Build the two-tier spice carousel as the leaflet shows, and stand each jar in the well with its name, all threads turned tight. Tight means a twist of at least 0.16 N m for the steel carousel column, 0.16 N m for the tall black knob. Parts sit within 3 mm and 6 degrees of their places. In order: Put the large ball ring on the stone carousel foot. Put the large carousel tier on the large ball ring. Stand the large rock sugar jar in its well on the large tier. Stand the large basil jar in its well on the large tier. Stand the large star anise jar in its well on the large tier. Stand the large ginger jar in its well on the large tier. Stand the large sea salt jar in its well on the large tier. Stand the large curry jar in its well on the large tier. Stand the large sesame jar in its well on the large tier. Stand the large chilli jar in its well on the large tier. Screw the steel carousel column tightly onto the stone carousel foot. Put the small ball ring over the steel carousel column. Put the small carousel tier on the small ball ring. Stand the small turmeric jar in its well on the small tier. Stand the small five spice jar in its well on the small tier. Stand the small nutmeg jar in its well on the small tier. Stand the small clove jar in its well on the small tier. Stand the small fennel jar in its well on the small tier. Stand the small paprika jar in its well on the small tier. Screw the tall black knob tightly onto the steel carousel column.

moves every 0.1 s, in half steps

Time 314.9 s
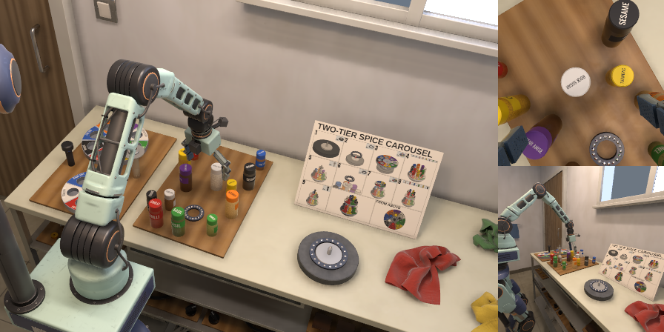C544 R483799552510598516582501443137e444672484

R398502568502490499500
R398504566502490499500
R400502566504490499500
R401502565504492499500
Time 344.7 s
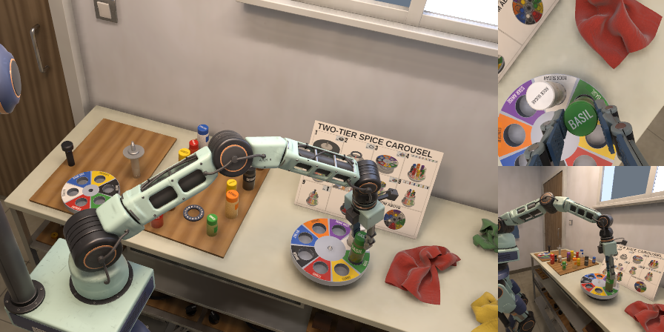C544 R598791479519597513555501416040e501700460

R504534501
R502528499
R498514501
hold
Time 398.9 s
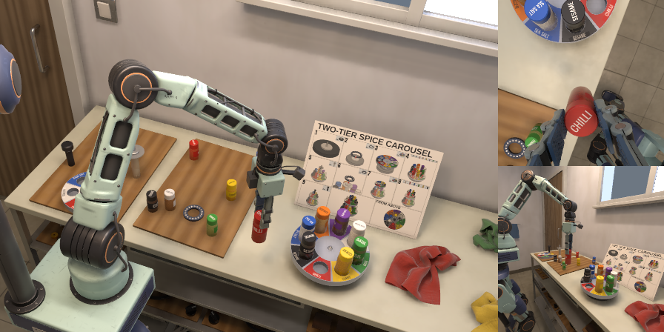C544 R527771478499600500526500404039e451661466

R610460479499516498500
R611460481499516498500e571544516
R609462483499516498500e577550511
R611474483501518498500e585556502
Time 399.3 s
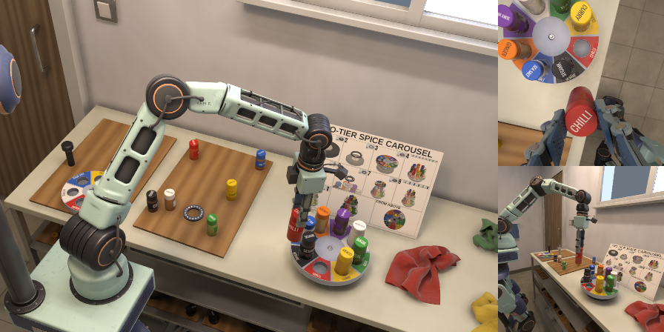C544 R552762474498600499514499401039e468672470

R609494483501518498500
R585538486501512498500
R558582491
R527604499
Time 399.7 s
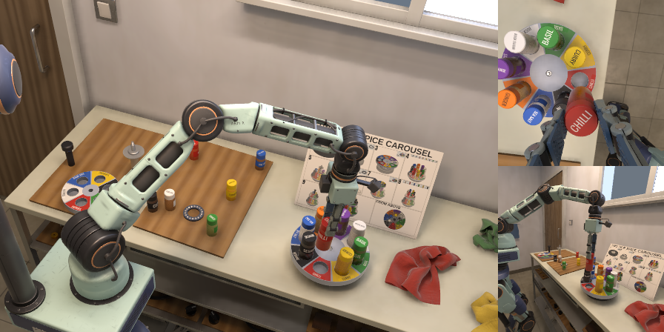C544 R571770471498600500505500400039e486685469

R509606502
R500588500
R498562501499500498500
R498528501
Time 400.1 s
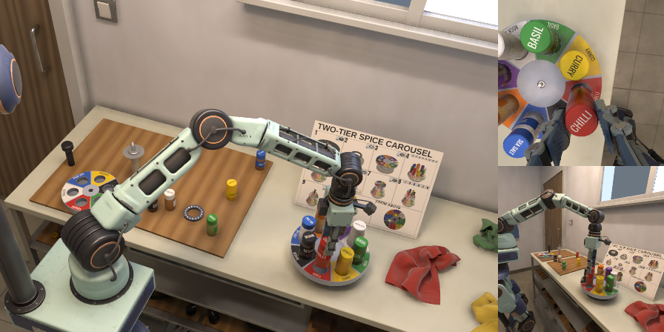C544 R572789471499600500505500400039e489692471

hold
R498498501
hold
R500502500
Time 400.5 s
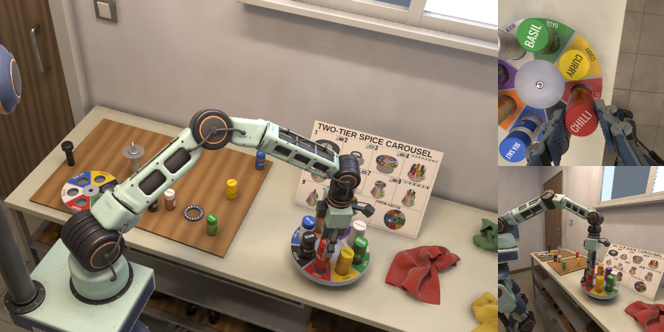C544 R572790471499600500505500400039e489692471

R500512500
R502526499e504516509
R502532499
R501528502
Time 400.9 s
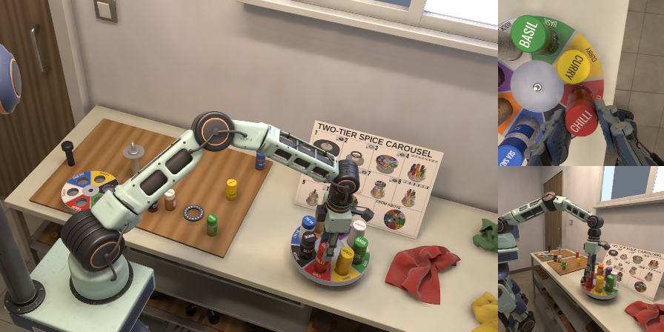C544 R572795471499600500505500400039e490695473

R500514500
hold
hold
R500500500500500500514
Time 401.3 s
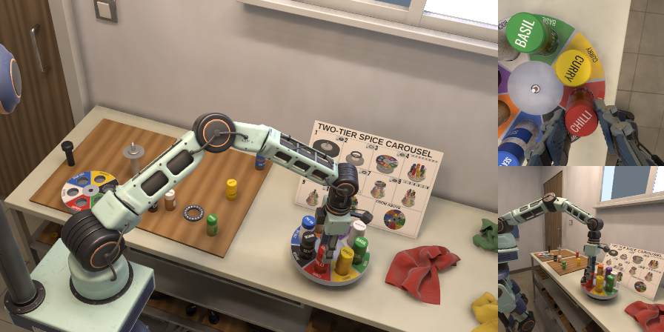C544 R572797471499600500505500400039e491696473

hold
hold
hold
R498496501
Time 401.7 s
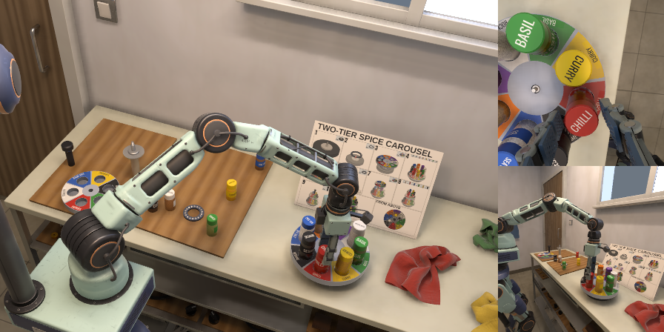C544 R572797471499600500505500400053e491696473

R498472501
R491450504500498500537
R464446522500490500500
R435458542500480500500
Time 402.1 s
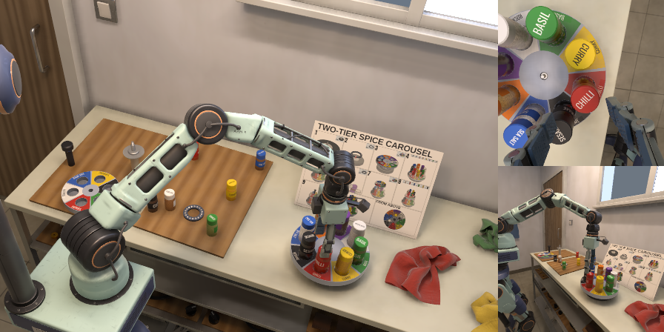C544 R567788474500600500511500401078e486690473

R414476558500474500500
R401490565500470500500
R396496569499470502500e419458523
R398496566499470502500e422464519
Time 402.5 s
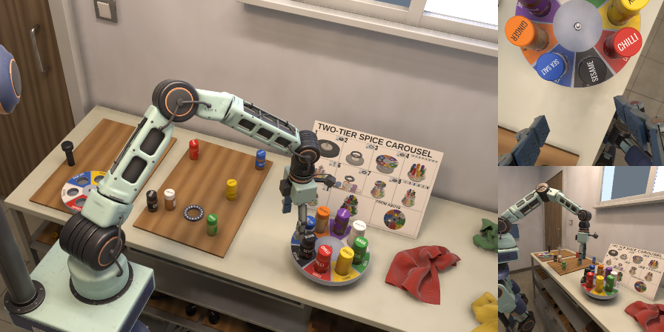C544 R545785488500600500532500405090e469678477

R398498566499470502500e424464510
R396496567501470502500e429466504
R396496569501468502500
R400496566501470502500
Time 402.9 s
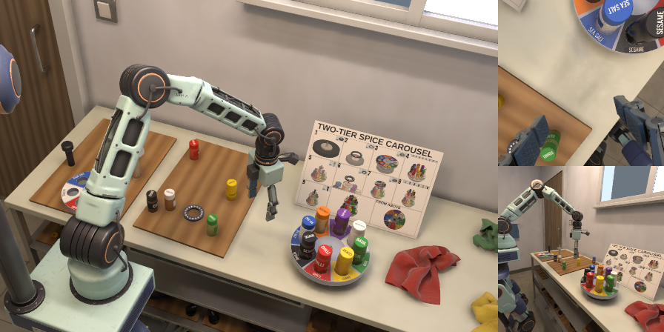C544 R525784501500600500551500414090e453670478

R396498569499470502500
R396498569498470501500
R400498566500470500500
R400496566501470502500
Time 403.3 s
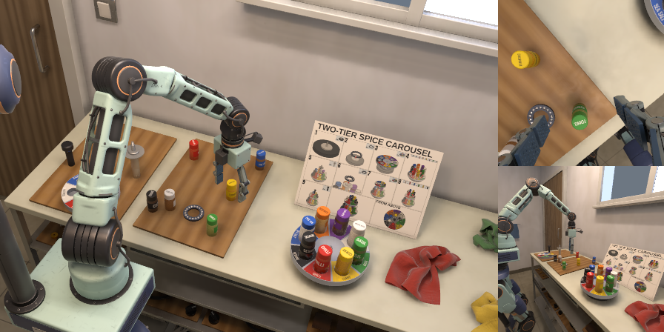C544 R502784516500600500570499429090e439665477

R400496566501470502500e452494500
R400498566501470502500e453498502
R398498566501470502500e457500503
R398496566501470502500
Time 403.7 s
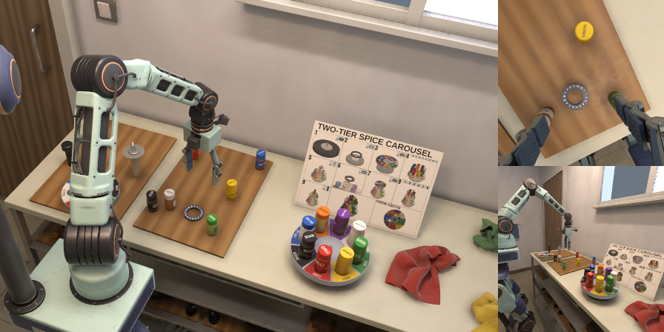C544 R480783530500600500584500446090e429665477

R396496569501470502500
R400498566500470500500
R400496566501470502500
R398496566501470502500
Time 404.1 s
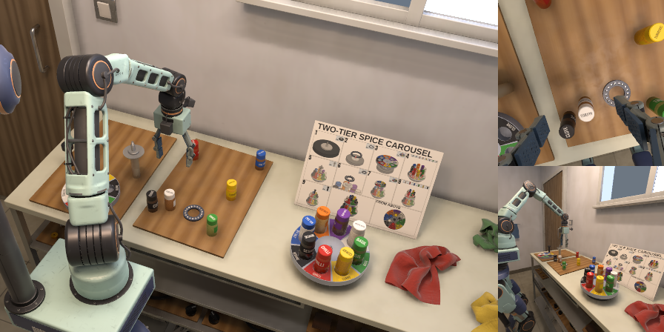C544 R454782546500600499595500470090e421666479

R400498566502470501500e461520518
R398498568502470501500
R398496566500470500500
R401500565500470500500
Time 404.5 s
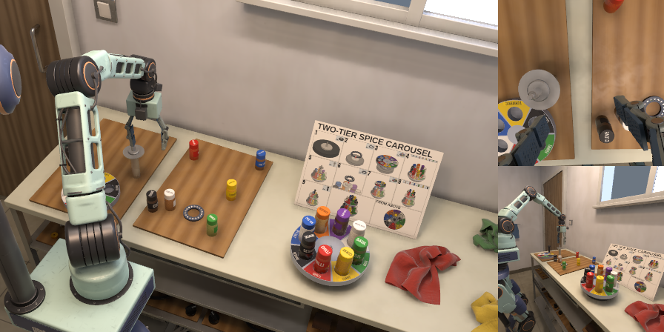C544 R434781559500600499600500490090e413672484

R412518558502474501500
R430536548502480501500
R458550528502488501500
R486550508
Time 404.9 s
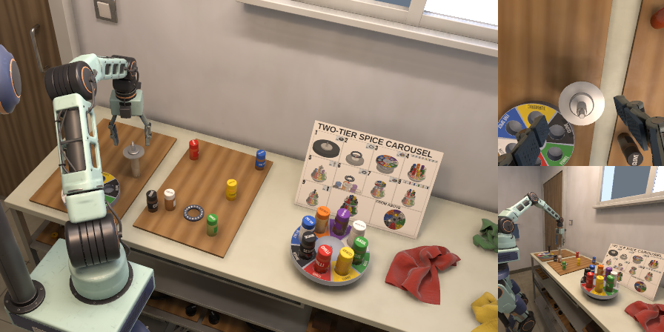C544 R418790569500600499600500506090e408680491

R500530500
R502510499
R502500499
R502500499500500500500
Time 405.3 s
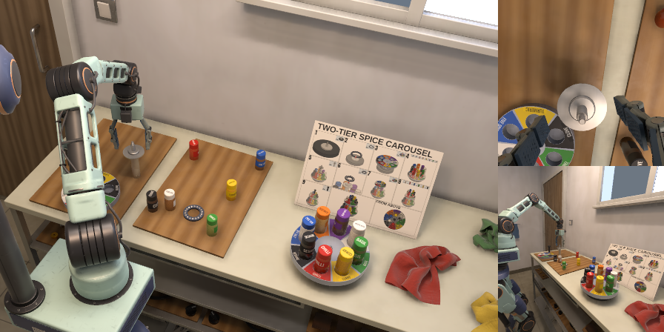C544 R418792569499600500600501506090e408681492

R502502499
R501516502
R501530502
R502534501
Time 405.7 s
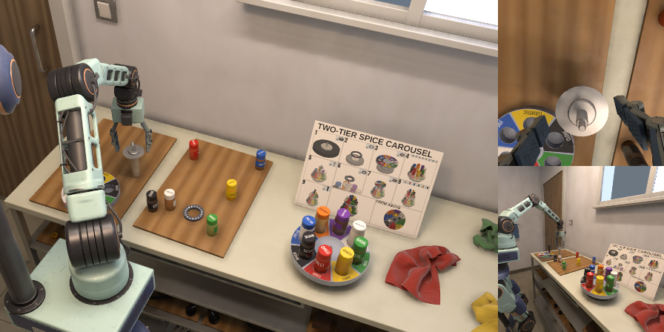C544 R418797569500600500600500506090e408683493

R502532499
R500518500
hold
hold
R500500500500500500472
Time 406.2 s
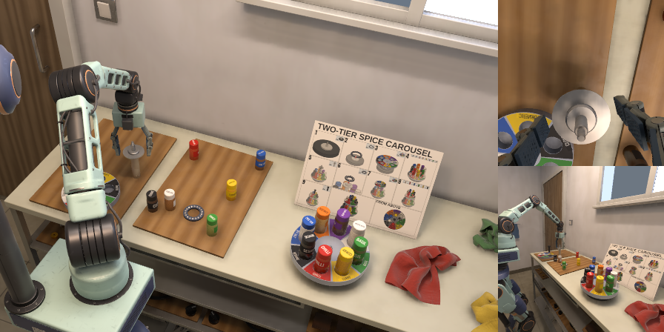C544 R418800569500600500600500506090e408685495

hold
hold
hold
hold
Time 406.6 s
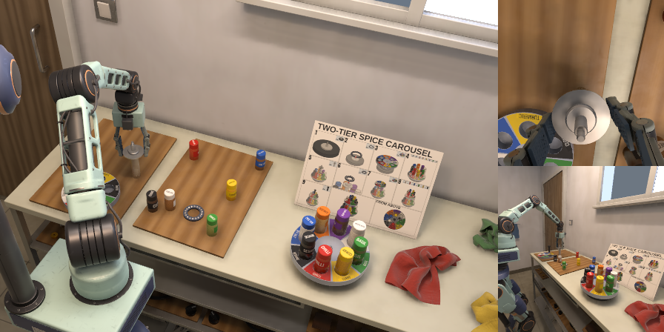C544 R418800569500600500600500506071e408685495

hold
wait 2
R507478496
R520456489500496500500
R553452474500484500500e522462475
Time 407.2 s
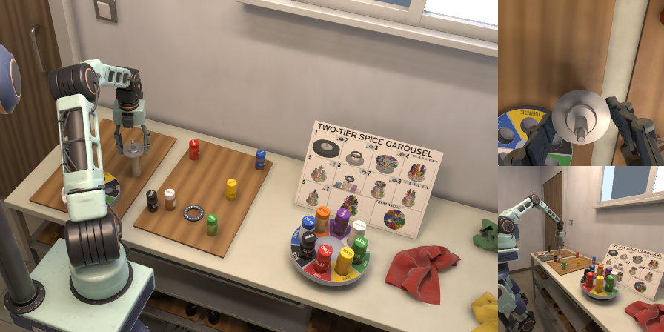C544 R420796568499600500600501507071e409682493

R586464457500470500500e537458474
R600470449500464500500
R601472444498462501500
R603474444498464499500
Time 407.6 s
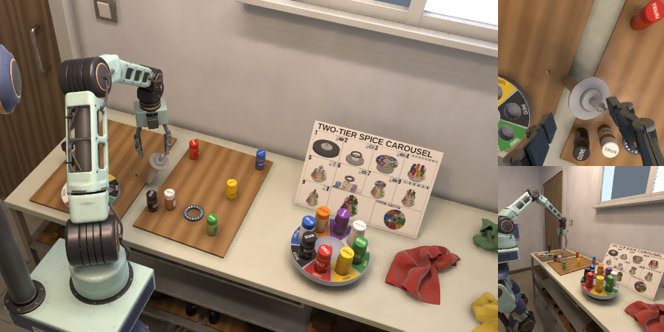C544 R438789560499600501596501529072e420672486

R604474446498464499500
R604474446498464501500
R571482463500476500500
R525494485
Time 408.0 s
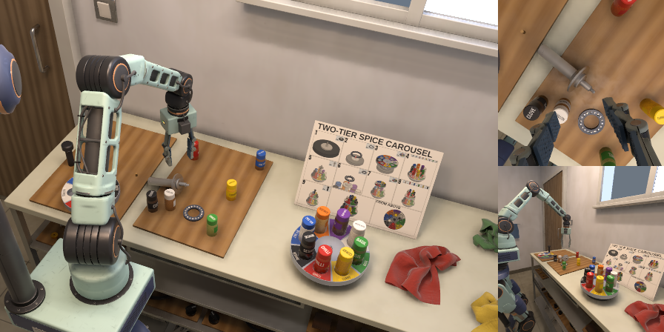C544 R461783547499600500584501554062e431666480

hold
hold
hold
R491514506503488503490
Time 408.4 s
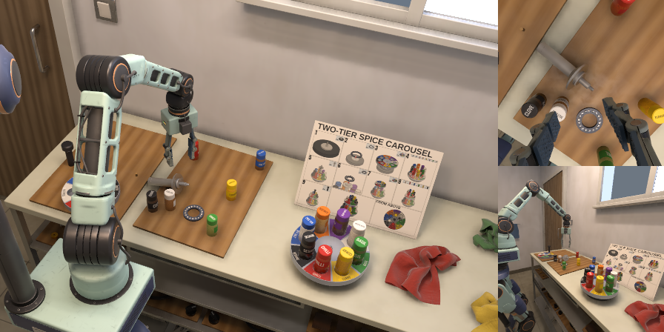C544 R461783547499600500584501554062e431666480

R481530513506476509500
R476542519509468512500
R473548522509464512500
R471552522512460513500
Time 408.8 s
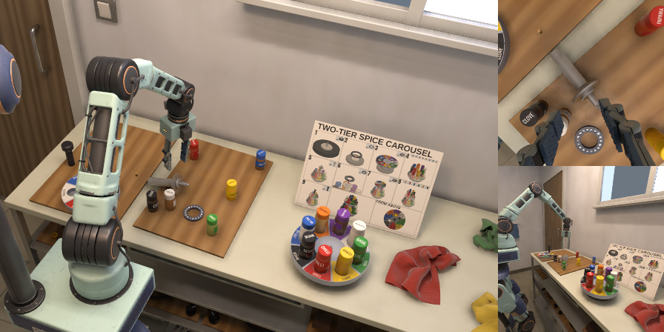C544 R457790550492600504572503569052e436669483

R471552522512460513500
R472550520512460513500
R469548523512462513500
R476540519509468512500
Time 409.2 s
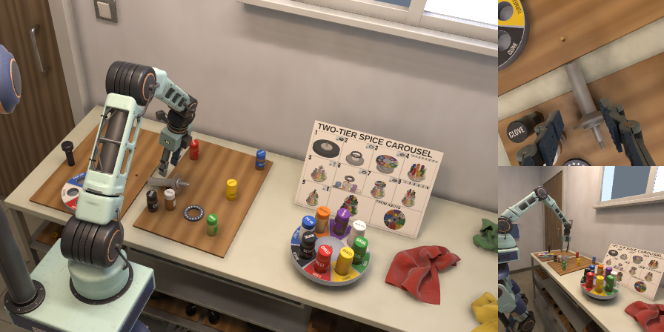C544 R449803556479597508544502590052e444676488

R481530513506476509500
R489516507505488505500
hold
hold
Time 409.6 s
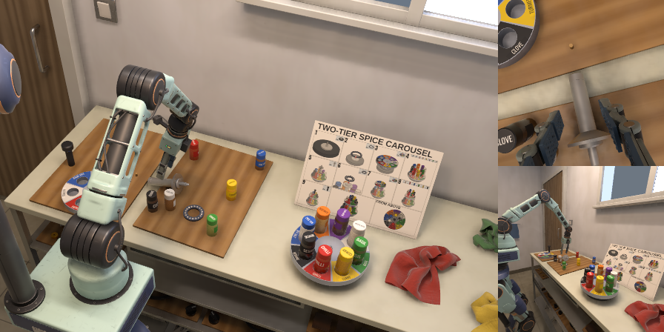C544 R447807557474596509534501594052e448679490

hold
R500516500
R500532500
R501538502499502498500
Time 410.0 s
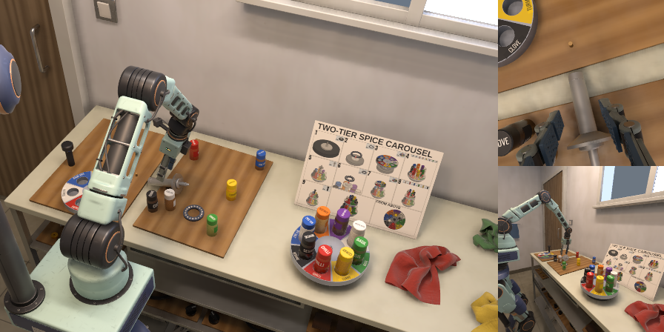C544 R447811557474596509534500594052e449681491

R501536502
R498534501500500500500
R499534498
R500532500
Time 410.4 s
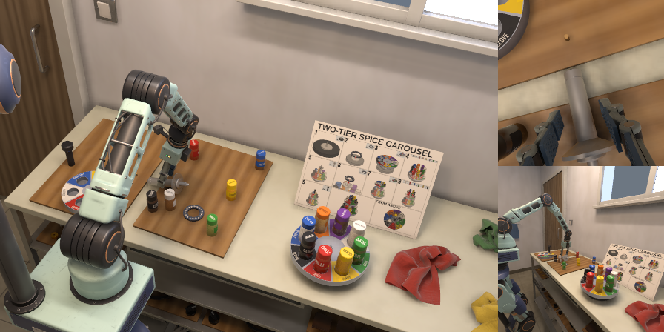C544 R447817558474596509535501594052e450686494

R500528500e497518513
R500516500e494510508
Re499502502
hold
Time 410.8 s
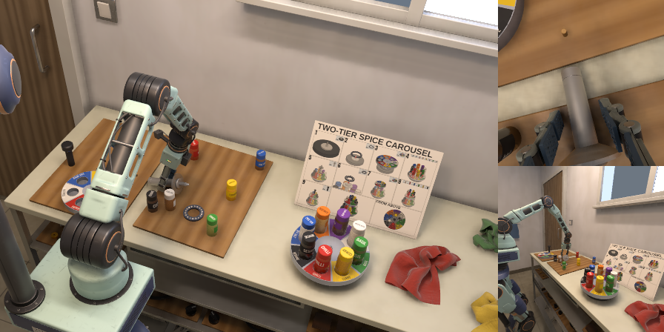C544 R446822558474596509535501594052e450688496

R500502500500500500465
R500502500
hold
hold
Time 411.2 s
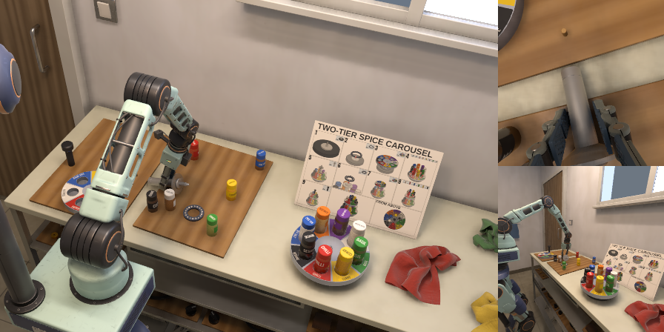C544 R447822558474596509535501594030e450688496

hold
hold
hold
hold
R500476500
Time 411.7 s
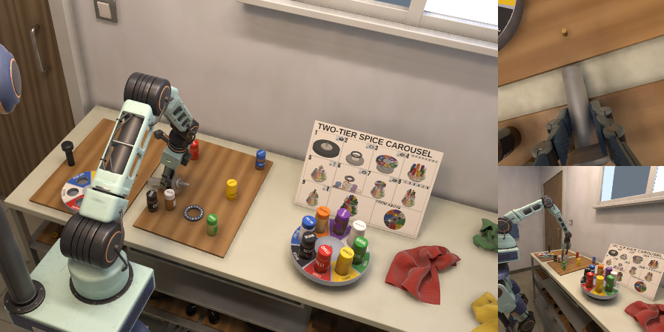C544 R447822558474596509535501594027e450688496

R502454499499500498500
R508444500498500494500
R515450500496500491500
R515466502490500478500
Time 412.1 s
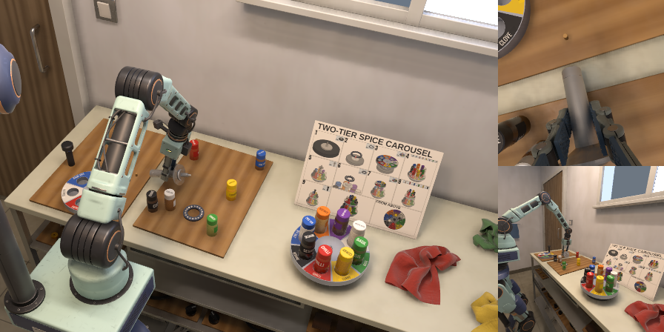C544 R449811558480598507535501594027e446682492

R515482502486500462500
R513488503484500455500
R519488501481500453500
R523490502483500453500
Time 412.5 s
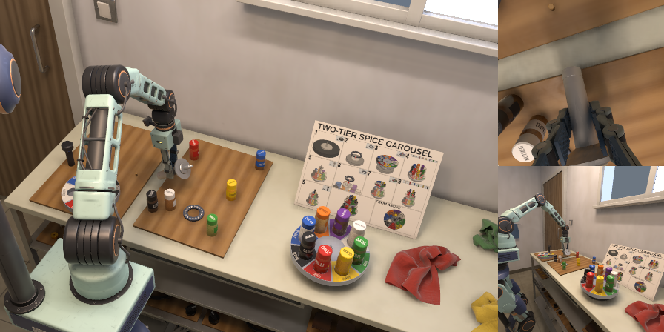C544 R453809558513599494535501594027e427683496

R523492502483500453500
R524490504483498453500
R524490504483498453500e415564523
R523490502483500453500
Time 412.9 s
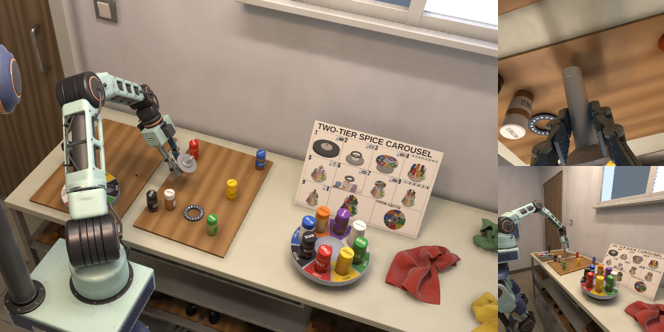C544 R458807558546587482535501594027e409694501

R523490502483500451500
R523490502481500451500
R521494501481500453500
R517498502485498460500
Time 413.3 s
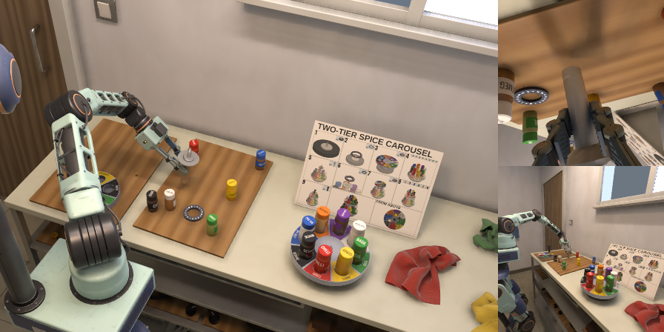C544 R463805559573563472535501594027e397713505

R515506502490498472500
R510520499496500485500
R506530498498500494500
R502520499
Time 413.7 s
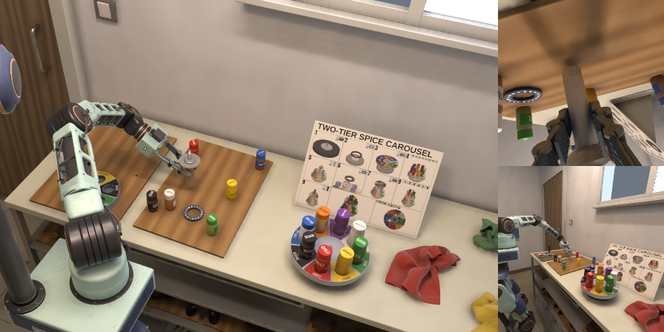C544 R465810559579554470535501594027e395724507

hold
hold
hold
R498504501
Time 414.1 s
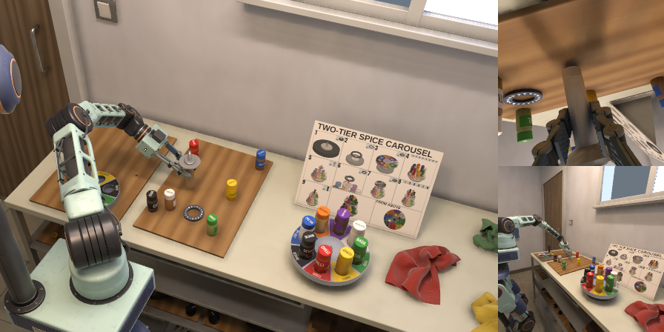C544 R465810559579554470535500594027e395724507

R498508501
R500510500
R500510500
R500510500
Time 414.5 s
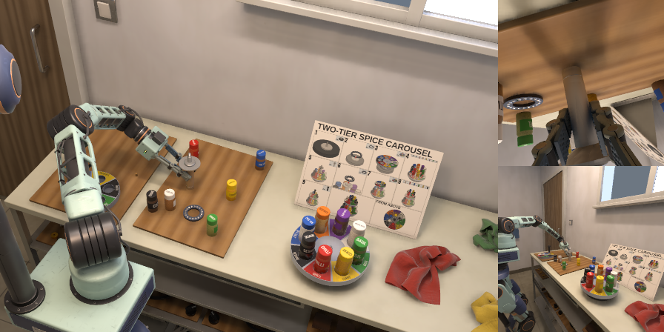C544 R465813559579554470535500594027e395726508

R500508500
hold
hold
R501508498501500502540
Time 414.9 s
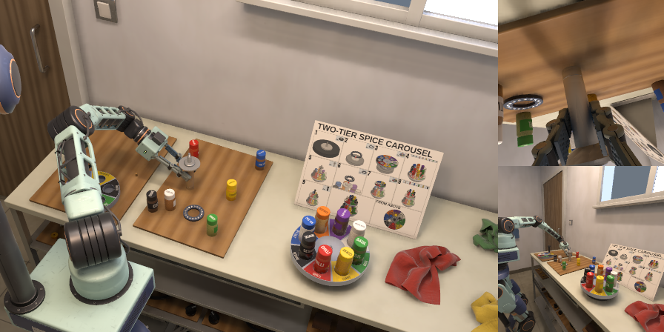C544 R465813559579554470535501594027e395727508

R501508498501500502540
R501506498500500500540
R500500500500500500540
hold
